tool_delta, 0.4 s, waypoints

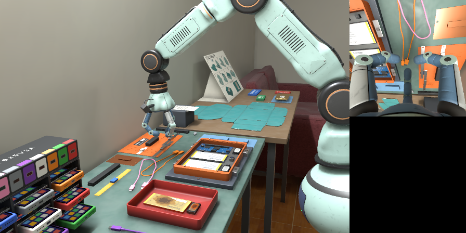R -45 360 1075, 8 100 -4, -51 7 86, 31, tips 0 -26 133, 19 11 132, -19 11 133. Base. Camera 445, -1 26 96, 100 3 0

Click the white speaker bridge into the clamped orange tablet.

R534601502495506543496t500504500i500500501m500500499 B500500500
